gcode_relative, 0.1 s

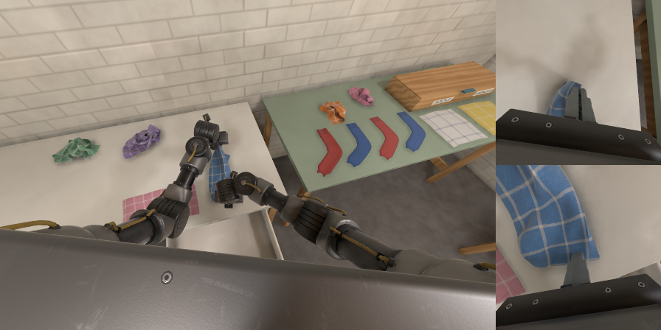R 423 118 817, 23 8 -97, 12 -99 -5, 0. L 659 196 922, 47 -1 -88, 14 -99 9, 2. Base. Head 6 57. Camera 120 7 1597, 54 5 -84, 10 -99 0

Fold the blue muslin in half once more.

T1 G91 G1 X-0.2 Y-0.1 Z2.9 A-0.3 B0.0 C-0.2 S0.0
T2 G91 G1 X0.0 Y0.0 Z0.0 A0.0 B0.0 C0.0 S5.6
